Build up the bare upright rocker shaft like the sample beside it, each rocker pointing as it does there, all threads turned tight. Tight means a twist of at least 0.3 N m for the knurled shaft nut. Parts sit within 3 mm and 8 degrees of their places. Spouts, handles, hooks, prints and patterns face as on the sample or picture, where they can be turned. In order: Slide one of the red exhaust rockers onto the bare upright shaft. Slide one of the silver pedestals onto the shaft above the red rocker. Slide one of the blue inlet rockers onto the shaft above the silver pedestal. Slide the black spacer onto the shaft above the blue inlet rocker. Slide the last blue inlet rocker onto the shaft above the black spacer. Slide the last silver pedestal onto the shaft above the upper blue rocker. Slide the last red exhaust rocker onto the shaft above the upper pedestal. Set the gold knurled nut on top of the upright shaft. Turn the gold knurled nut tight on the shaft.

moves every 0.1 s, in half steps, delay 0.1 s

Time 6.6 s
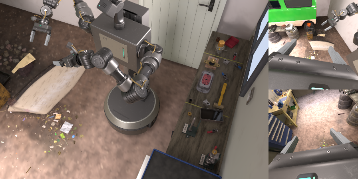C557 R329787528471553420407506537110e373747643 L397740455423544546559522578110e492750405

B507500528
R499502494 B509500537
L502502495 B512500545
R503500497 B513501552
B515501558
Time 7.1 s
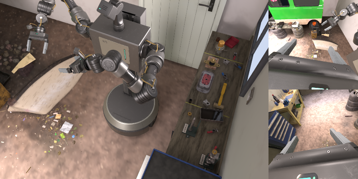C557 R330788509480552417404506526110e360747627 L405740444418544537550522584110e505750404

B517501564
R501500497 B518501568
L501500497 B519501574
B520501578
R502498499 B521502581
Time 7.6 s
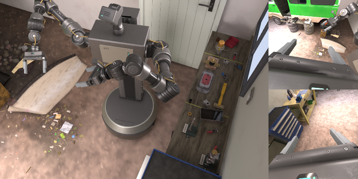C557 R338788466501552415400506502110e339747588 L426740421412544516528522593110e533750407

B521502584
B522502584
B522502584
B521502582
B521502581
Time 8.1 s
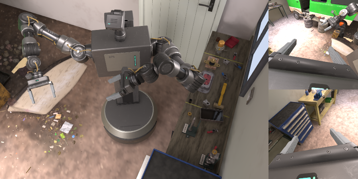C557 R366788412529553420405506469110e326747534 L464740400411544486496522597110e567750420

B521502579
B520502575
B518502570
B517501565
B515501559
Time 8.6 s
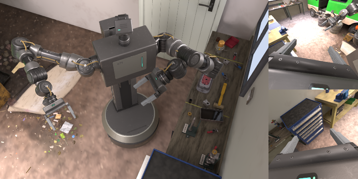C557 R402788377550553432418506444110e330747481 L500740393419544462468522592110e593750441

B514501553
R499500503 B512501547
B510501539
B508501531
R496498502 L496498502 B505501522
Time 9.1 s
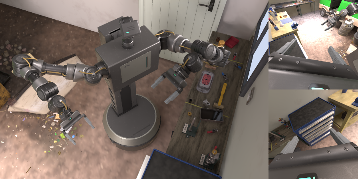C557 R427788362561553441428506431110e340747449 L521740393426544449454522586110e607750459

B503501514
R494498502
hold
hold
L500500500
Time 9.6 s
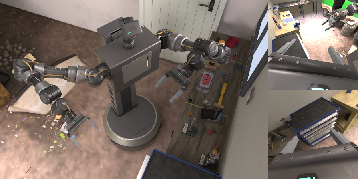C557 R433787359564553443431506428110e344747442 L526740394429544446450522584110e609750463

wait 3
L503500501 B500500500
L515506509500496500500
L531512517502490499500
L557522530503484497500
L577528543505478496500e553504573
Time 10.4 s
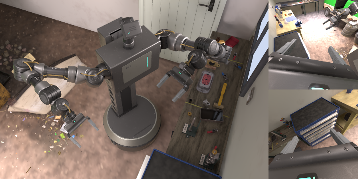C557 R433787359564552443431506428110e344747442 L529741395431545444447522582110e611751465

L592536551506474498500e561508591
L594538555506474498500e555512592
L596542556507474497500e549516592
L594542555507474497500e543508603
L593544558507472497500e538510608
